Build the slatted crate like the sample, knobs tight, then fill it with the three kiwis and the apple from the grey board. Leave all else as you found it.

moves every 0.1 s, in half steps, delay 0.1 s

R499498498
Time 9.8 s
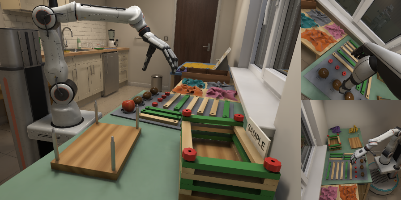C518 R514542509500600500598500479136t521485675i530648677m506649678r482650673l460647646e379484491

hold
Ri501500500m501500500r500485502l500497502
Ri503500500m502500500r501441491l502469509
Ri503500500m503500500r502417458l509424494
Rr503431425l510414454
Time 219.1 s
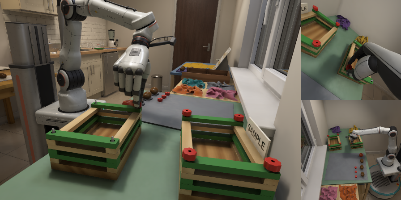C518 R491554409499600500473500404008t517547677i524589679m509563598r486559588l469558580e410472498

Rt503496499i499503499
Rt501496500i500504500
Rt496497500i505502500
Rt488501500i511499500
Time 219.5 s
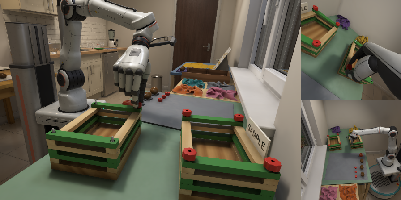C518 R491555410499600500473500404013t522543676i522593678m510563598r486559588l469558580e410472498

Rt483506500i515494500
Rt485509500i514492500
Rt493509500i506491500
Rt502510499i499490498
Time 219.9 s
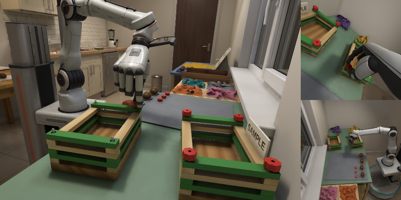C518 R491554410499600501473500404007t504547677i538588679m509563598r486559588l469558580e410472498

Rt508511499i494489497
Rt510508500
Ri495493498
Rt510506499i495493498
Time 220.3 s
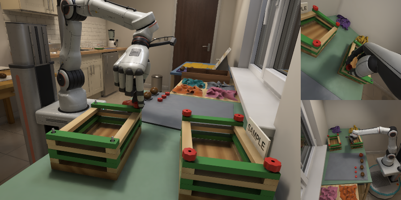C518 R491554410499600501473500404000t505554677i538583678m509563598r486559588l469558580e410472498

Rt511506498i494493497
Rt513506498i494493497
Rt513507497i493492496
Rt514508497i493491497
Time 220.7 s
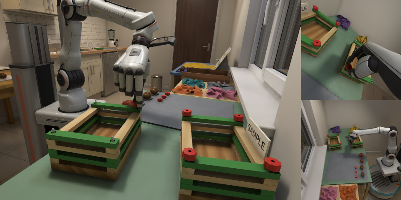C518 R491554410499600500473500404003t508550677i533586679m509563598r486559588l469558580e410472498

Rt513510497i493490497
Rt511512497i495489497
Rt504501499i496499499
Rt501498499i498501499
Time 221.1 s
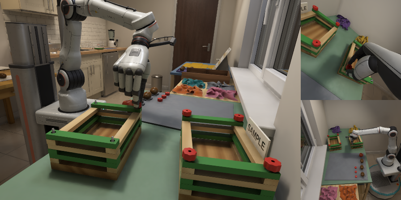C518 R490554410499600500473500404009t520546677i523590679m509563598r486559588l469558580e410472498

Rt500496499i499503499
Rt498497500i502502500
Rt492499500i509500500
Rt485504500i514496500
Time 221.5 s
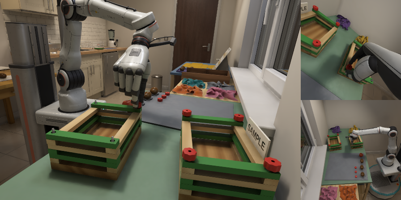C518 R491554410499600500473500404014t521543676i522593678m510563598r486559588l469558580e410472498

Rt484508500i516492500
Rt490509500i510492500
Rt499510500i502491499
Rt506511499i495490498
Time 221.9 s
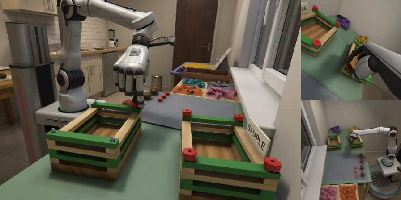C518 R491554410499600501473500404004t503549677i540586679m509563598r486559588l469558580e410472498

Rt509511498i494489497
Rt510507499i496493498
Ri496493497
Rt511506499i495494497
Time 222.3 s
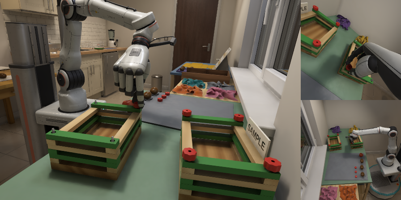C518 R491554410499600500473500404000t505553676i537582678m509563598r486559588l469558580e410472498

Rt511507498i493494497
Rt512507497i492493497
Rt513508497i493492497
Rt512509497i493491497
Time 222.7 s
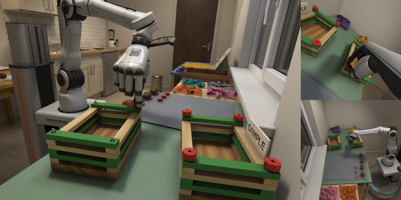C518 R491554410499600500473500404004t511549677i531587679m509563598r486559588l469558580e410472498

Rt511511497i495490497
Rt509511497i497489497
Rt503499499i498501499
Rt502496499i499504499
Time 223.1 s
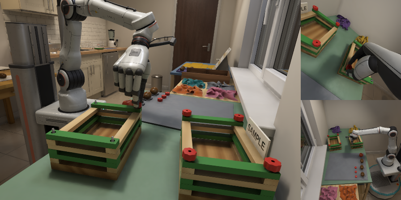C518 R491554410499600500473500404008t520546677i523589679m509563598r486559588l469558580e410472498

Rt500496500
Rt494497500i505502500
Rt487502500i512498500
Rt483507500i516493500
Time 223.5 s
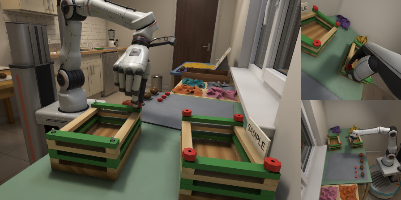C518 R491554410499600500473500404015t520542676i523593678m509563598r486559588l469558580e410472498

Rt486509500i513492500
Rt495509500i505491500
Rt504510499i498490498
Rt509511499i494488498
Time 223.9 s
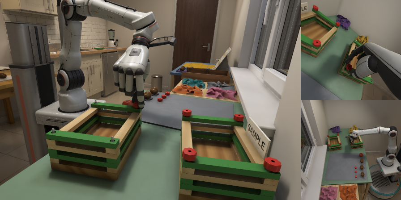C518 R491554410499600501473500404002t502551677i540585678m509563598r486559588l469558580e410472498

Rt510507500i495492498
Ri495493498
Rt510506499i495494497
Rt511506498i494494497
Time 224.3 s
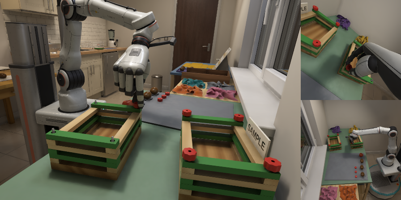C518 R491554410499600500473500404000t505553677i537582679m509563598r486559588l469558580e410472498

Rt513506498i493493497
Rt514507497i493492496
Rt514508497i493491496
Rt513510497i494490497
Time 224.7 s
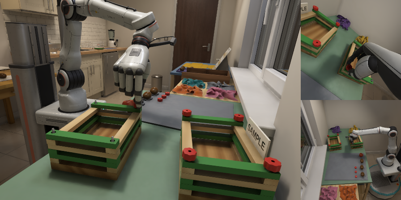C518 R491554410499600500473500404006t511548677i530588679m509563598r486559588l469558580e410472498

Rt511511497i495489497
Rt505500500i496499500
Rt502497499i498502499
Rt501496499i500503499
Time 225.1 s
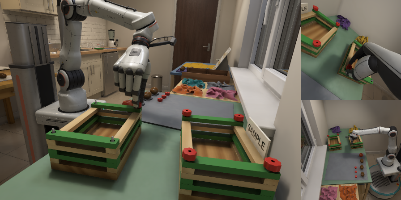C518 R491554410499600500473500404010t521545677i522591679m509563598r486559588l469558580e410472498

Rt497497499i504502499
Rt490500500i510499500
Rt484505500i515495500
Rt484509500i515492500
